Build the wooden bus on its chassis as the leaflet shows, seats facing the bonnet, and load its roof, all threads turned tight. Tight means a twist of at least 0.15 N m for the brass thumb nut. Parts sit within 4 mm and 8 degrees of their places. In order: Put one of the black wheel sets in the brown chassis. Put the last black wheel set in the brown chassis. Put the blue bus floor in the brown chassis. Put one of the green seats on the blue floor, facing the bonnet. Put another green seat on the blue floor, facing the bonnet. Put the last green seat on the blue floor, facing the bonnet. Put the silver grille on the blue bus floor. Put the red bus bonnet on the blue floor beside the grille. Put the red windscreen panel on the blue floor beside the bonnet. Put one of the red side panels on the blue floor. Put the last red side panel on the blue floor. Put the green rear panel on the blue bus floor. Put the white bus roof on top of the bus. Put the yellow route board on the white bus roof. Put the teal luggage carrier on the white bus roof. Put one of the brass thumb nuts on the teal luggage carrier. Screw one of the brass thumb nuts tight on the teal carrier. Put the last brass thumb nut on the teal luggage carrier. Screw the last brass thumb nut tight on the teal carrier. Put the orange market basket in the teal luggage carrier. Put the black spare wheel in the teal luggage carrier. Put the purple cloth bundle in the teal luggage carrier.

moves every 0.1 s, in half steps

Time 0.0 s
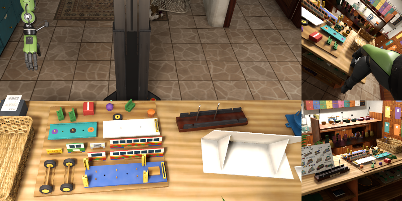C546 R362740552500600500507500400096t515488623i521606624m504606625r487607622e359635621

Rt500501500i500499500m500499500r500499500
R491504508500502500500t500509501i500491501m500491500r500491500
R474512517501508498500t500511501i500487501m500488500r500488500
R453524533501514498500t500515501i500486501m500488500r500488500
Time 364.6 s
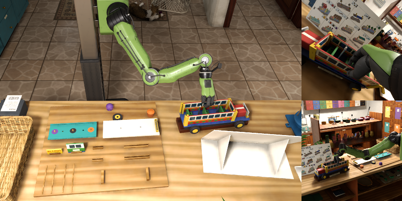C546 R586762507499600499513499401016t515531624i524562625m506562625r490540566e515744533

R500484500e500482500
R500466500e500466500
R499458502e500458500
R499462502e500462500
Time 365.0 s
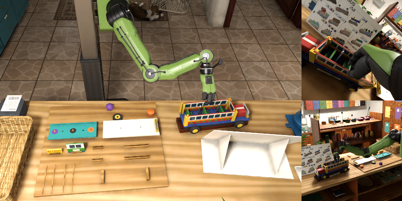C546 R586756507499600499513499401016t515531624i524562625m506562625r490540566e515738533

R500474500e500472500
R500492500
hold
hold
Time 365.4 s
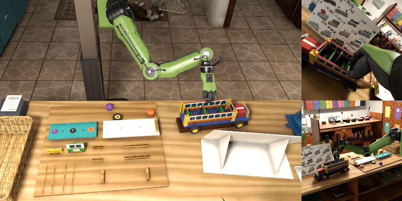C546 R586753507499600499513499401016t515531624i524562625m506562625r490540566e515735533

hold
R519464493500492500500t500497500i500502500m500503500
R539434483501482498500
R552446465499470504500t500498500i500502500
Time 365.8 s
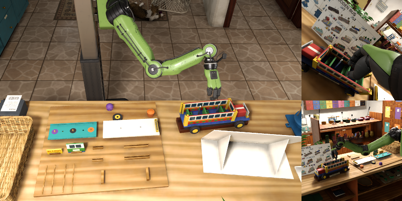C546 R592745505499600499522499402020t515529624i524564625m506564625r490540566e519731533

R552478455498464509500
R536496468499474507500
hold
hold
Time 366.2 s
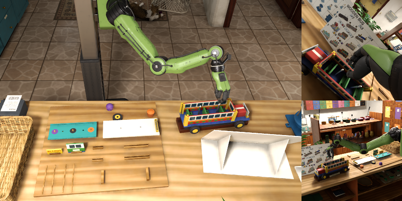C546 R598744499495600498536500407021t515529624i524565625m506565625r490540566e524725534

hold
hold
hold
R501502498
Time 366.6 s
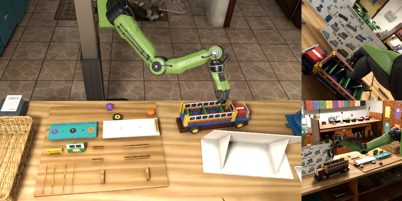C546 R598744499495600498536500407021t515529624i524565625m506565625r490540566e524726534

hold
hold
R499500502
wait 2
B496500499
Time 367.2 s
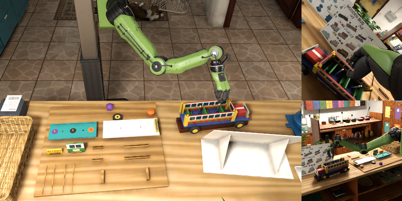C546 R598744499495600498536500407021t515529624i524565625m506565625r490540566e524726534

B489500496
B480500496
B471500497
B463500497
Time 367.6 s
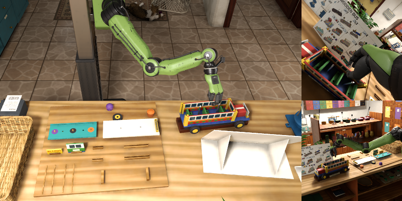C546 R589744494495600498533500406021t515529624i524565625m506565625r490540566e513726531

B456500495
B450499493
B444499491
B439499486
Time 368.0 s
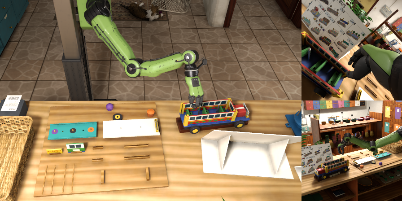C546 R561744488495600498530500405021t515529624i524565625m506565625r490540566e490726527

B435500483
B431500481
B429500480
R498498499500500500500 B427500479
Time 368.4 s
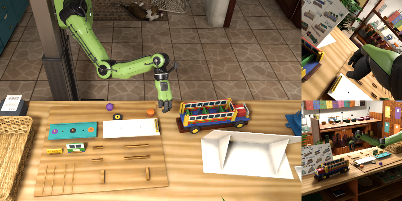C546 R525744479495600499524500403021t515529624i524565625m506565625r490540566e456726523

B427500478
B428500477
B430501477
B433501477
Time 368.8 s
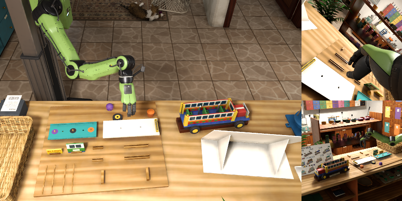C546 R485744472495600499518500402021t515529624i524565625m506565625r490540566e419726519

B436500480
B440500482
R502500504 B446500482
B452500483
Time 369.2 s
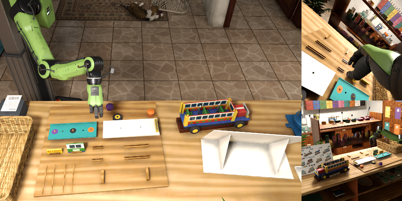C546 R451743468495600499513500401021t515529624i524565625m506565625r490540566e388726519

B459500486
R504502501 B466500488
B475500491
B483500494
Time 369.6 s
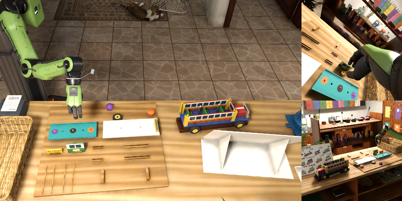C546 R430744466495600499510500400021t515529624i524565625m506565625r490540566e369726519

B491500497
hold
hold
hold
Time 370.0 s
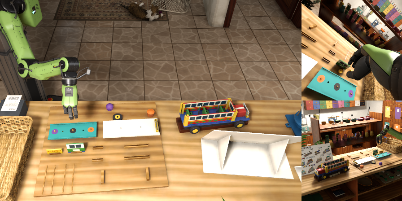C546 R428744465494600499509500400021t515529624i524565625m506565625r490540566e366726519

hold
hold
R500498500
R502492501e500492500
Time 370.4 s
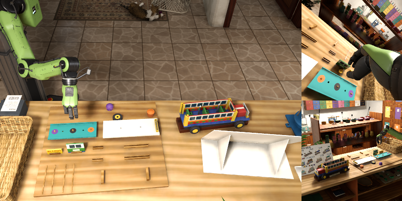C546 R428744466494600499509500400021t515529624i524565625m506565625r490540566e366726519

R502482501e500482500
R499482502e500482500
R499490502
R500498500
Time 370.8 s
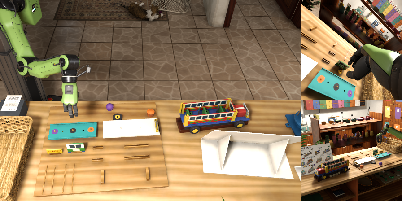C546 R428741466494600499509500400021t515529624i524565625m506565625r490540566e366723519

hold
hold
hold
R501508490
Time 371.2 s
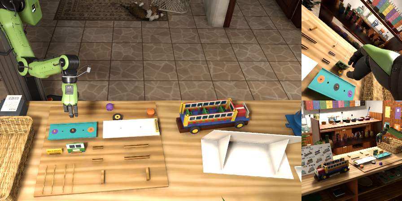C546 R428741466494600500509500400021t515529624i524565625m506565625r490540566e366723519

R504522474
R506538460500500497500
R507550450
R504556447500500497500
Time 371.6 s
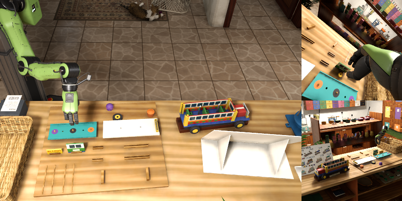C546 R429748458495600500509500400021t515529624i524565625m506565625r490540566e367722519

R501558450500498497500
R497562455498498496500
R493560459
R491550468
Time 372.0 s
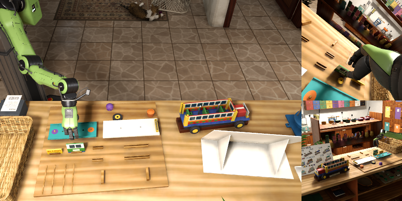C546 R429761448497600500510500401021t515529624i524565625m506565625r490540566e369720519

R493536478500500497500
R496520489
hold
hold
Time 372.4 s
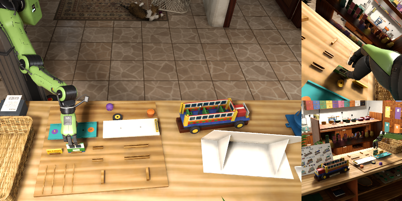C546 R428766445498600500510500401021t515529624i524565625m506565625r490540566e370719519

hold
hold
R498518499498498499500
R498538499
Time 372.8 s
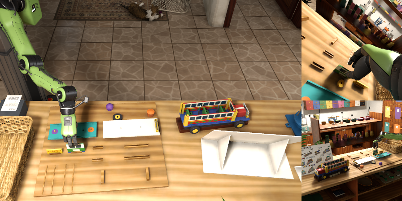C546 R428769445499600499511500401021t515529624i524565625m506565625r490540566e369719519

R500544500500498497500
R500534500
R502520501
R500508503
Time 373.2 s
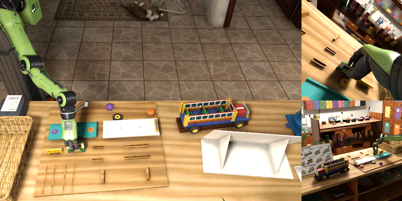C546 R428775445500600500512500401021t515529624i524565625m506565625r490540566e370721520

hold
Rt500505500i500496500m500496500
Ri500495500m500495500
Rt500505500i500495500
